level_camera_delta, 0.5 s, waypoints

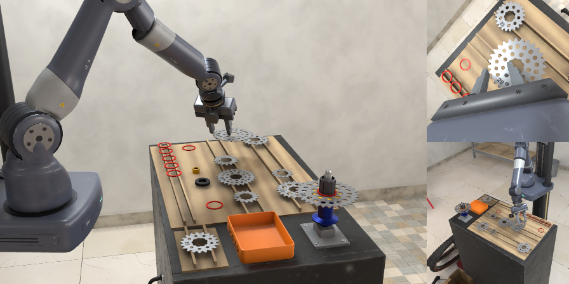R 14 523 1454, 15 87 48, 95 1 -32, 43. Base. Camera 624, -1 36 93, 100 1 0

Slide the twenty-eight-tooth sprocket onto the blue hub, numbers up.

R578456326500501499490 B500500500
